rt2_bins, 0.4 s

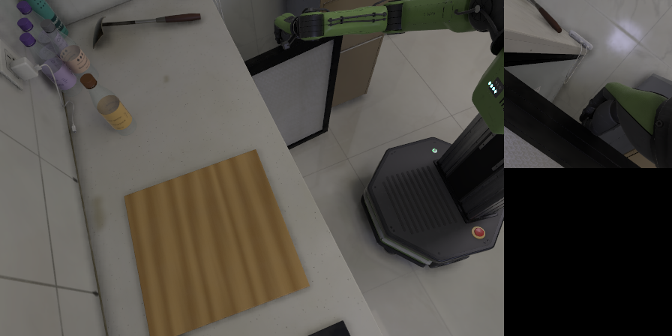R 477 -544 327, 6 -21 -98, 27 -94 22, 0, tips 16 43 123, 25 51 126, 6 52 125, -10 42 60. Base. Camera 689 340 1254, 0 -43 -90, -97 23 -11

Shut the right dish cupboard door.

0 95 180 126 136 130 123 255 128 128 128 128 128 128 128 128 128 128 128 128 128 128 128
